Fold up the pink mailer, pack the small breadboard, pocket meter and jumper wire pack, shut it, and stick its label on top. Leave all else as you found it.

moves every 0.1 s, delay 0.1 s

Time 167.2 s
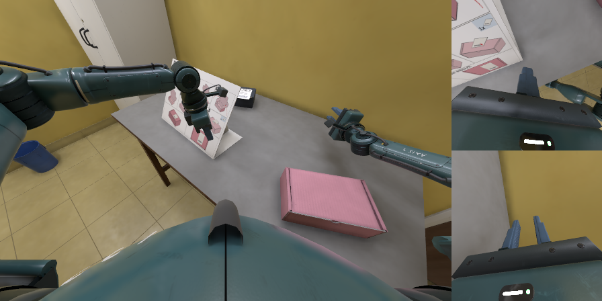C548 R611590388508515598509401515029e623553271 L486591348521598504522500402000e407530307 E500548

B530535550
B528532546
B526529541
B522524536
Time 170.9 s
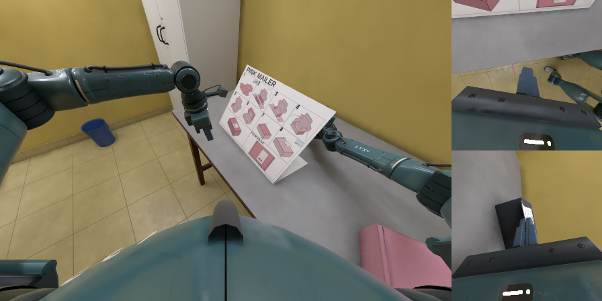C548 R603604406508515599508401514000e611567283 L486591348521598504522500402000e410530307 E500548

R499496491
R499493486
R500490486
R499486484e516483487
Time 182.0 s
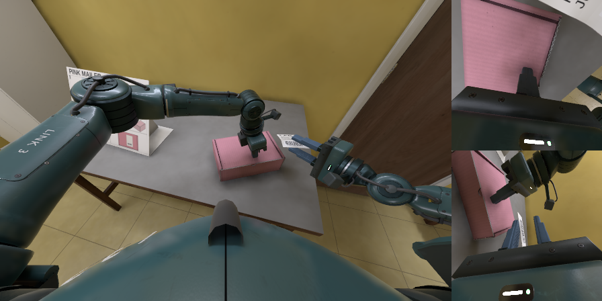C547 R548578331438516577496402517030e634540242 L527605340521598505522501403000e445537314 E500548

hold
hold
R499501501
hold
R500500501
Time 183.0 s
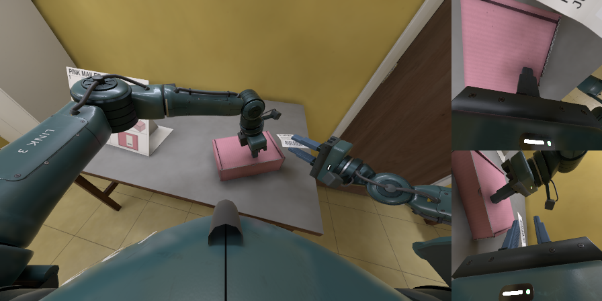C548 R548578331438516577496402517030e634541242 L526601339520598505522500403000e443534314 E500548

L468468490
L457474487e454480494
L453479485
L452482485
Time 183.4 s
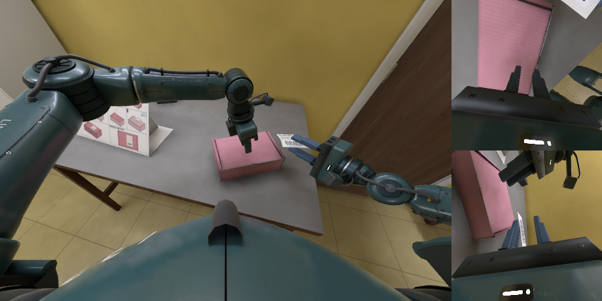C548 R548578331438516577496402517030e634541242 L512589335521598505522500403034e426527312 E500548

L455484486
L463487488
L473490491
L486495495
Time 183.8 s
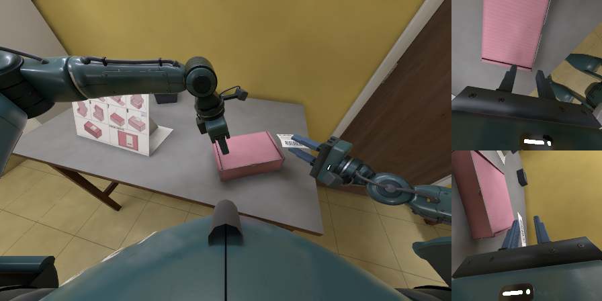C548 R548578331438516577496402517030e634541242 L496583330521598505522500403040e411525306 E500548

L495498499
hold
hold
hold
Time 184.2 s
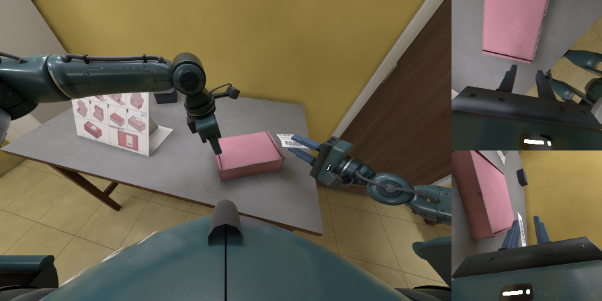C548 R548578331438516577496402517030e634541242 L493582329521598505522500403040e409524306 E500548

R500500500500500500470
hold
hold
hold
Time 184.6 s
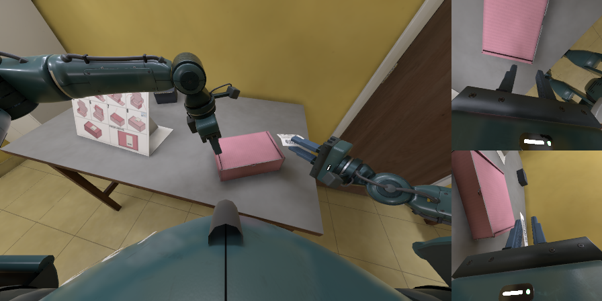C548 R548578331438516577496402517011e634541242 L493582329520598505522500403040e409524306 E500548

hold
hold
R498501501500499500500 L501501501500500500460
R491503503500495501500 L503504508
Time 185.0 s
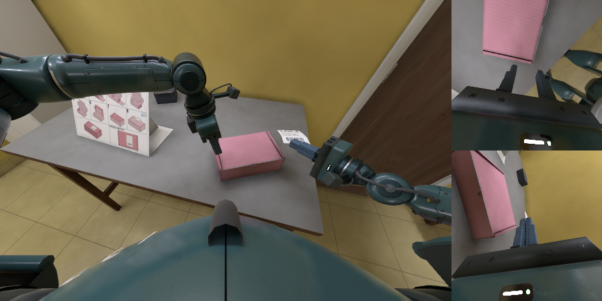C548 R548578331438516577496402517000e634541243 L493582329520598505522500403040e410524306 E500548

R483506506500490502500 L506507515e509500504
R479508508500487503500 L507508520
R477509508500487503500e495514524 L508508521
R475510507499486502500e493509529 L509509523
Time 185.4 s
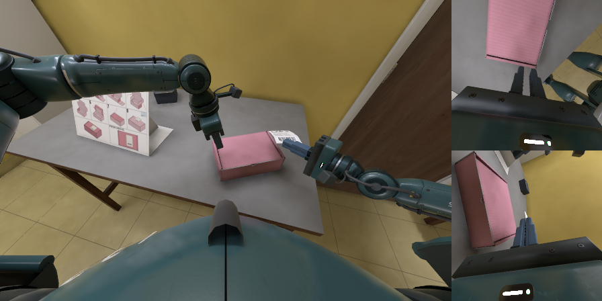C548 R541581334428514568496401516000e632547250 L495584336520598504522500403004e414525308 E500548

R470512507499485502500e490507536 L511511526
R469515507499486502500 L511512528
R470514505499490502500 L510512527
R475513503499494501500 L509509523
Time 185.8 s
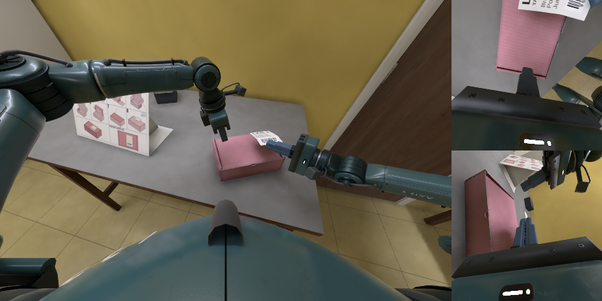C548 R529586337416512553496401516000e628550265 L500589346520598504522499403000e422529311 E500548

R480511501499497500500 L508507519
R487508501500498500500 L506505513
R493503500 L503503507
hold
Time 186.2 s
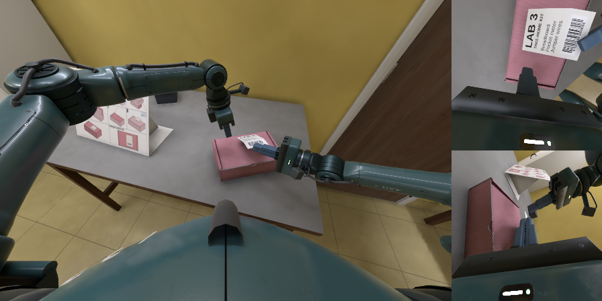C548 R522590338413512549496402517000e625554270 L503592353520598504522499403000e427532312 E500548

hold
hold
hold
R501503501500502500500
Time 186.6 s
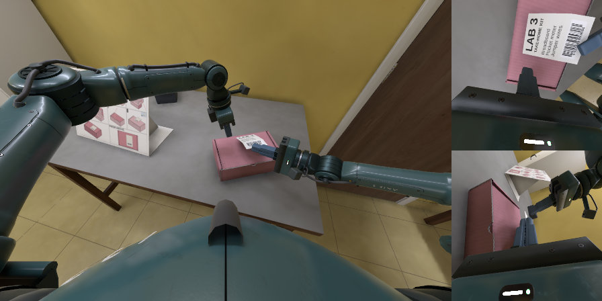C548 R522590338413512549496402517000e625554269 L503592354520598504522500403000e427532313 E500548

R502506502500503499500
R502508502500503499500 L502500500
R502508502500503500500 L505500501
R502508501500503500500 L510501502
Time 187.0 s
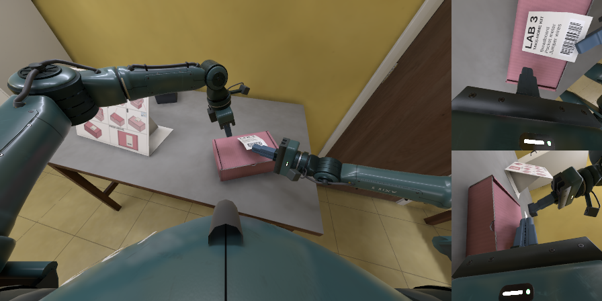C548 R522592338415513552496402517000e625557268 L503592354520598504522500403000e428532313 E500548

R502508501 L513501502
R501507500 L514501502
R501507499 L515501503
R501507498500501500500 L515502503
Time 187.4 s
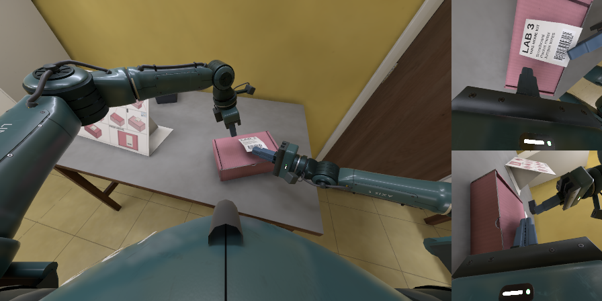C548 R523595339416513553496402517000e624559267 L509592355520598504522500403000e434533314 E500548

R501507498 L516502503
R500506499 L515503503
R500506499 L514504503e516501501
R500506499 L513506503e514501500
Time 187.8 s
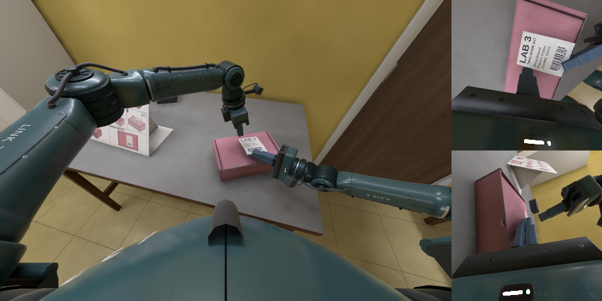C548 R523598338417513554496402517000e624561267 L515593356520598504522499403000e441534314 E500548

R500506499 L512506502e513501500
R500505499 L510507502
R500504499 L509506502
R500503499 L509506502
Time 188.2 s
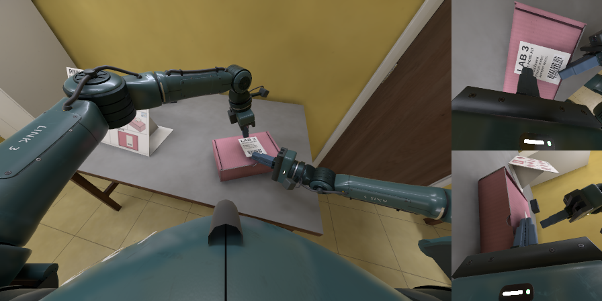C548 R523601338417513554496402517000e623562267 L520596357520598504522499403000e446535314 E500548

L508506502
L506510501
L502514501
L500515501
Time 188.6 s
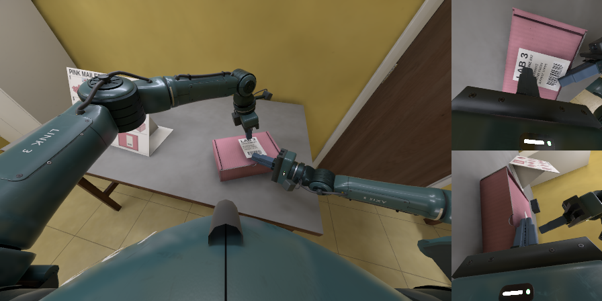C548 R523601337417513554496402517000e623562267 L523600357520598504522499403000e449538314 E500548

L500513500
L500511499
L500509500
hold
